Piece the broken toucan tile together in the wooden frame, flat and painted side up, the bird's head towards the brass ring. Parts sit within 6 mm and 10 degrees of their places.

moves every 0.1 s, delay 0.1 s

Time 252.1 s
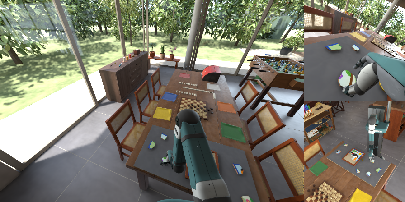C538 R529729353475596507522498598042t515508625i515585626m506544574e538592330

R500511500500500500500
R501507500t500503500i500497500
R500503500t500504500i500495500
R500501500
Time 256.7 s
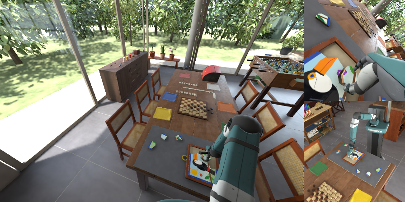C538 R611727358504598483538514591032t515514624i515576625m506545563e588586317

R501508501
R500509500500500500500t500509499i501492499
R500506500t500503500i500497500
R500504500t500499500i500501500
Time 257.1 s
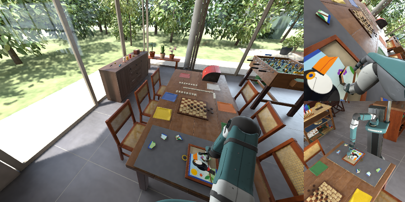C538 R611730358504598483537514592032t515514624i515577625m506545563e588589318

Rt500497500i500503500
Rt500495500i500505500
Rt500493500i500509500m500499505
R501499499t500496500i500506500m500499506
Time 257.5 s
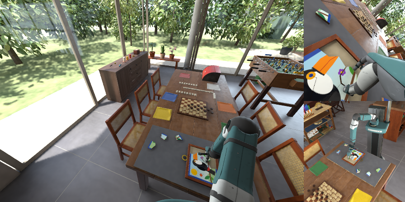C538 R611731358504598483538514592039t515510624i515581625m506545563e589590318

R508498494498502501500m500500506
R515498488496503501500m500500506
R513498490496502502500m500500505
R506498494496500502500m500499504
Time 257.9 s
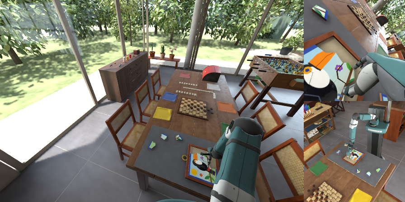C538 R615730355502598480540518590043t515507624i515586625m506544571e591589317

R500499497
R497500496
R496500496
R496500497500499500500
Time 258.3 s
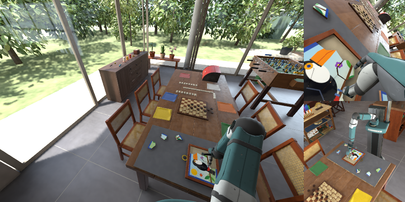C538 R615730353501597477539521590043t515507624i515586625m506543574e591588316

hold
hold
hold
R501491500
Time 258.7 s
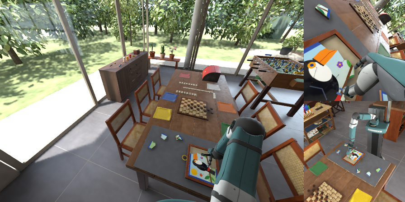C538 R614730353502597477538521590044t515507624i515587625m506543574e591588316

R504482500500502500500t500498500i501501500
R509483490502507501500
R515490477505514501500i500502500
R524495462508522502500
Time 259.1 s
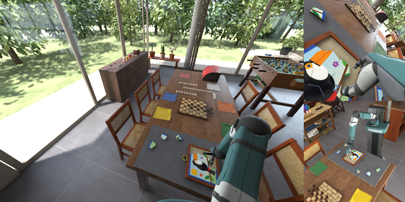C538 R617724350499598479545519587045t515505624i516588625m506543574e591584313

R530498451510529502500
R533500444512533502500
R533500442512533501500
R533500442512533501500
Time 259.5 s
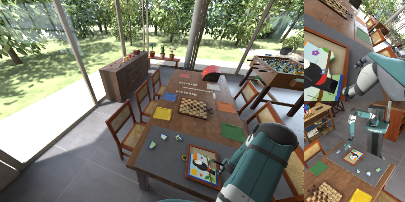C538 R628723331491600497577509563046t515505624i515589625m506543574e601581303

R533501442513533501500
R532501441513533500500
R532501441514533499500
R530501445513531498500
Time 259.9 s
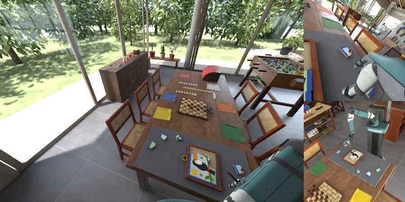C538 R641723308494598520598502521046t515505624i515589625m506543574e613583289

R526502450512527498500
R520505460509521498500
R514507471506514498500
R508505483503508499500
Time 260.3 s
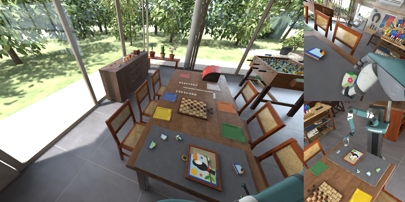C538 R651724291506593536599499485046t515505624i515589625m506543574e621588275

hold
hold
hold
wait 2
R502509505500499499500
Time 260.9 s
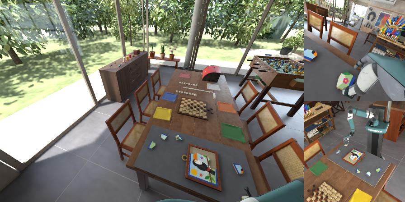C538 R653725288508593537598499481046t515505624i515589625m506543574e623590272

R503518509500498499500
R502520507
R501516502
R500510500t500504500i500495500m500500499
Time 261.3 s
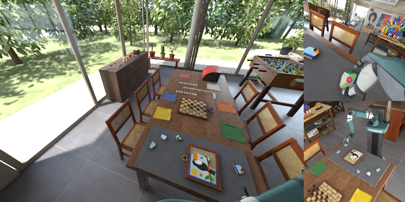C538 R654731291508592537598498483046t515505624i515589625m506543574e625596274

R499507500m500501500
Rt500505500i500495500
Rt500504500i500495500m500500501
R500501500500500500500t500504500i500495500
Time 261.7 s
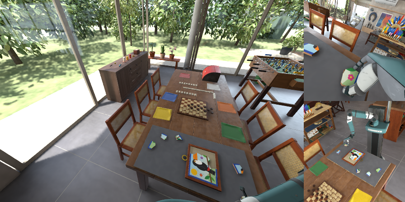C538 R654734291508592537598498483041t515508624i515584625m506544574e626599274

Rt500504500i500495500
Rt500502500i500498500
Rt500506500i500494500m500500498
Rt501510499i501490499m500500497
R501500499499499500500t501511499m500500497
R501500500494494500500t501513499i501489499m500500497
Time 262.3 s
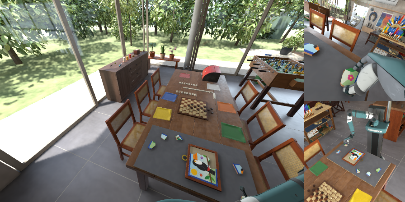C538 R654734291508592537598499483037t515510624i515580625m506544572e626599275

R502500502488487501500m500500497
R501499504482479500500t499512499m500500497
R501499504478472499500m500500497
R500500504477469497500
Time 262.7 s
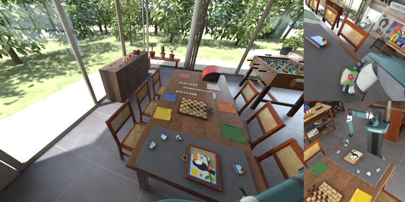C538 R654734291501598519600497506036t516511624i515580625m506544569e625596275

R499500505478469494500m500500497
R498500505479468492500
R497501504479468489500m500500497
R496501503480469486500
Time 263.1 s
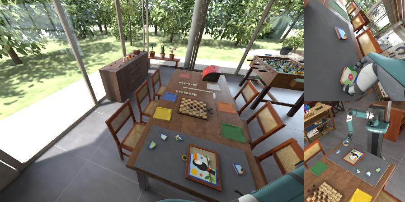C538 R654734292509599488586498551036t516511624i515580625m507544565e623594278

R495502502481471484500
R495502502484475484500m500501499
R496500501489483487500
R500491500501501500500
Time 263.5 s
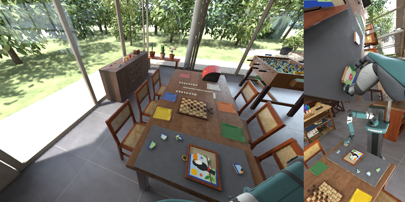C538 R653734292538589473560498580036t515511624i515580625m507544563e623597282

R503480501511516512500
R498473508509513513500
R490473517503502507500
R482482530500493503500
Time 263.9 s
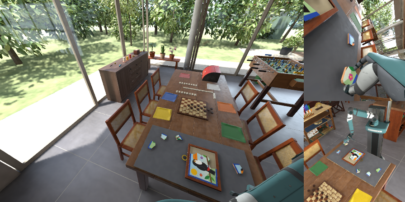C538 R652726294525594478569499573036t515511624i515580625m507545563e619589281

R475493539499489503500
R472499544498487504500
R472500546498486504500
R471500547498487503500
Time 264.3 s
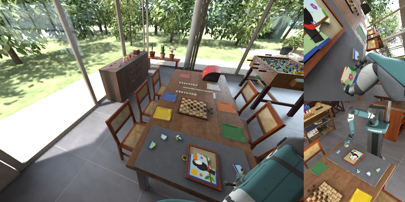C538 R642723310524595479556504583036t515511624i515580625m507545563e612583290

R471500547498487503500
R471499547498487503500
R471499547498487503500
R472500545498488503500
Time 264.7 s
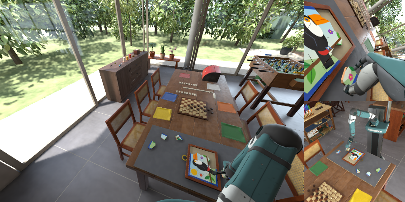C538 R630723329524595481539509592036t515511624i515580625m507545563e603582301

R474501540498490503500
R479507531498492502500
R485513522499495502500
R491510513500497501500
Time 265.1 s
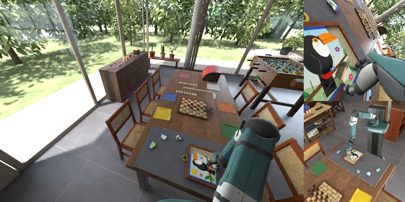C538 R621725343523595481525513596036t515511624i515580625m507545563e595583310

R496504505
hold
hold
R501502501
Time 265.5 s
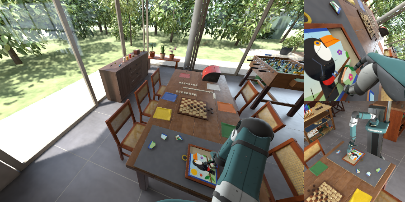C538 R620727346523596482524513596036t515511624i515580625m507545563e593586313

R501504502500499499500
R501507501
R500508500t500508500i501491499
R500507500t500503500i500497500
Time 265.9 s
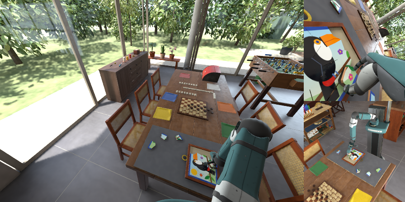C538 R620729346524595482523513596036t515511624i515580625m507545563e594587313

R500504500t500499500i500501500
R500502500t500497500i500504500
Rt500495500i500505500
Rt500494500i500508500m500499505
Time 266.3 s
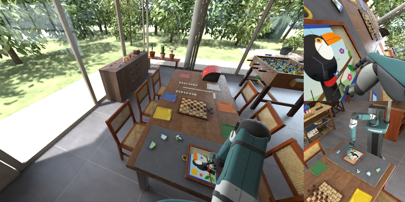C538 R620731346524595482523513597040t515509624i515583626m507545563e594589314

R501499500499499500500t500497500i500505500m500500506
R506497497495498501500m500500506
R510496494492497502500m500500506
R507497494494498502500m500499505
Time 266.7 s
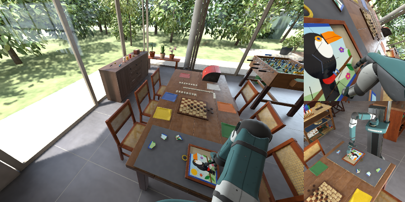C538 R622730345523595478521517596047t515505624i515589626m507544570e595588313

R501499495
R498500496
R498500496
hold
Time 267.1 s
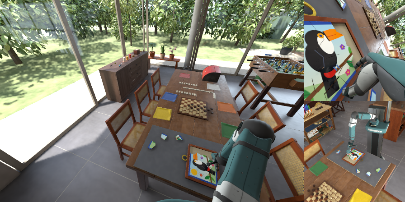C538 R622729343523594475520521596047t515505624i515589626m506543574e595587312

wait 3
Ri500499500
R500500499
hold
hold
Ri500498500
Ri501497500
R500498500
R501491501
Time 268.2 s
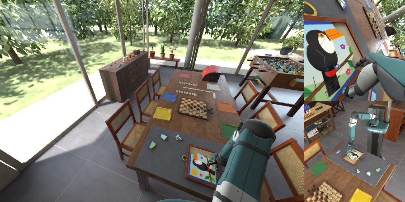C538 R622729343523594475520521596047t515505624i515589625m506543574e595587312

R502483502500501500500t500501500i500498500
R509484501503506501500t501505500i500495500
R518490499506514503500t501510500i500491500m500500497
R529495496509523505500t500501500i500499500m500500501
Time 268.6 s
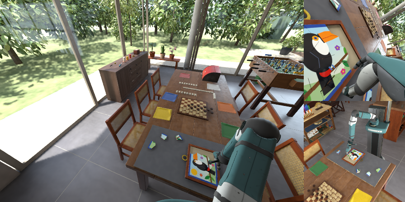C538 R625724343520595476525519595042t515508624i515585625m506543574e595583310

R536498494512529506500t500498500
R539499492514531506500
R540500492515531506500t500499500
R540500491515531506500
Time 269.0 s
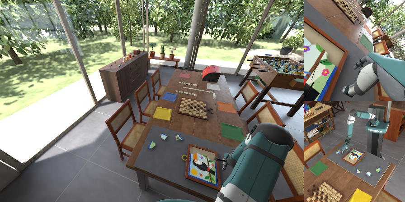C538 R638723341504599488561507579042t515508624i515585625m506543574e601584305

R540500491516530505500
R539500491516529505500
R537501490517528505500
R535500491516526504500
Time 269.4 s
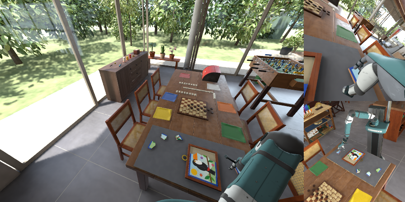C538 R654723339495599512589499546042t515508624i515585625m506543575e609588299

R532501491515523504500
R526504493512518503500
R518507495509512502500
R509505497505506501500
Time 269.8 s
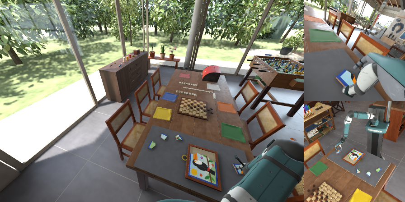C538 R666724337496594533599498516042t515508624i515585625m506543575e614593295

R503502498501502500500
hold
hold
R500509504500499500500
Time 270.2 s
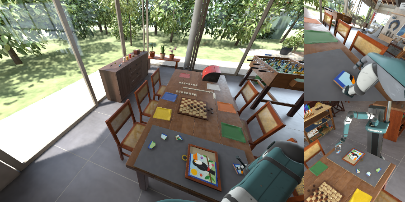C538 R668725337497593536599498513042t515508624i515585625m506543575e615595295

R500517507500498500500
R499519506
R500515503i500499500
R499511500t500505500i500495500m500500499
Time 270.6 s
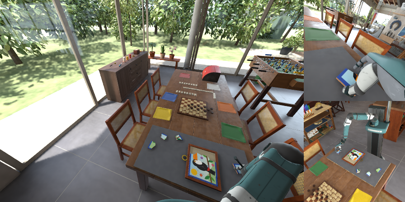C538 R668731339496594535599499514042t515508624i515585625m506543575e616600296

R500507500
R500504500t500505500i500495500
Rt500504500i500495500
Ri500495500m500500501
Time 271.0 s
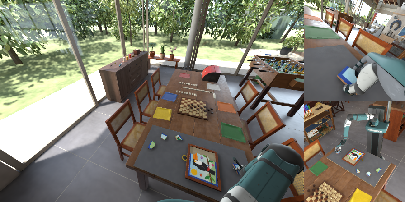C538 R668734339496593535599498514034t516512624i515580625m506543574e617604297

Rt500504500i499500500
Rt500503500i500497500
Rt500507499i501493499m500500497
Rt500510499i501489499
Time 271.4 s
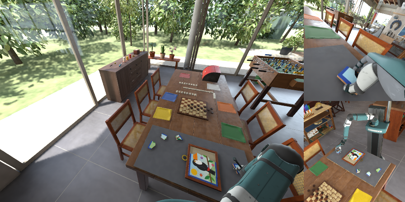C538 R668734339496593535599498514033t516513624i515578625m506543574e617604297

R500500499501501500500m500500497
R500500498508508500500t500512499i501489499m500500497
R499501497516515501500m500500497
R498502497522518500500m500500497
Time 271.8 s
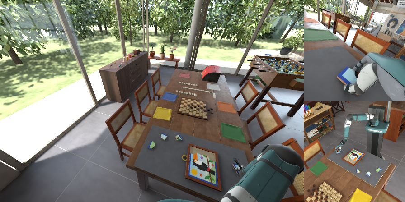C538 R668734339499590543600498507031t515514624i515577625m507543570e617604297

R498503496523517499500t501509499i501492499
R499502497515511499500t500503500i500497500m500500501
Rt500498500i500501500
Rt500496500i500503500
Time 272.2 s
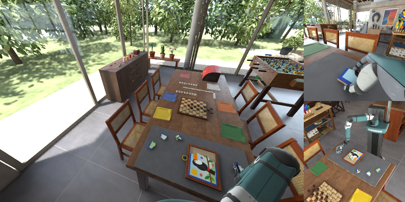C538 R668734339509577563599499487032t515514624i515578626m507543569e618610297

Rt500495500i500505500
Rt500493500i500507500m500500503
Rt500494500i500505500m500500504
Rt500495500
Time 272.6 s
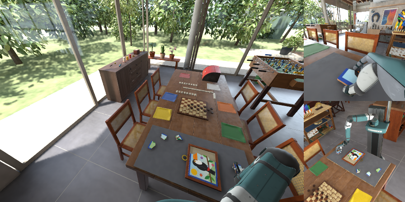C538 R668734339509577563599499487041t515508624i515584626m507543571e618610297

Rt500498500
R500499500t500501500m500500501
R500497500t500495500i500508500
R500489500499499499500t500493500i500510500
R499483501496496497500
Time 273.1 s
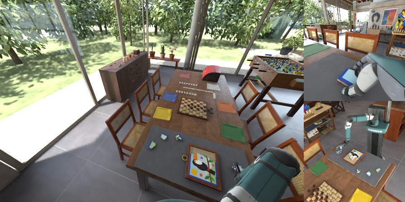C538 R668734339510577563599499487046t515505624i515588626m506543574e618610296

R499486502490491494500
R498494503485486492500
R498497504479480488500
R497498505475476486500
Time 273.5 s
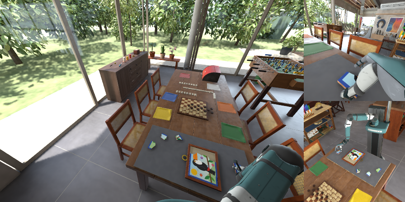C538 R668729339509584554599490500056t515499624i515595626m506543574e617604296

R496498506473474485500
R495499506473473484500
R494498505474472484500
R494497505474472484500
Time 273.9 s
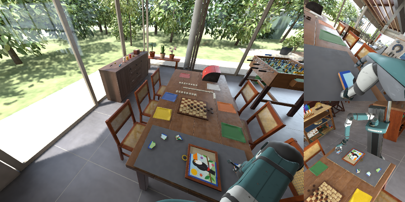C538 R666729339514596524588477542056t515499624i515595626m506543574e615601298

R494496505474472484500
R494495504475472484500
R494495503477473485500
R494496503479475486500
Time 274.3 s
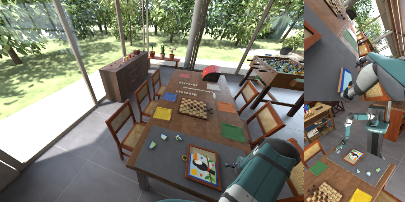C538 R665727340534594497557482580056t515499624i515595626m506543574e612598300

R496497502483480489500
R497498501488486492500
R498499501494493496500
hold
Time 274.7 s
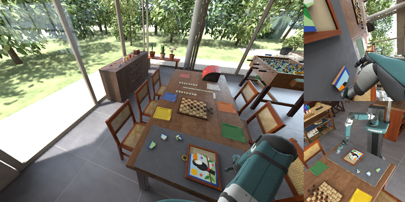C538 R664725340552585487529498596056t515499624i515595626m506543574e610596302

hold
hold
R505509497500499497500
R510518496499498495500
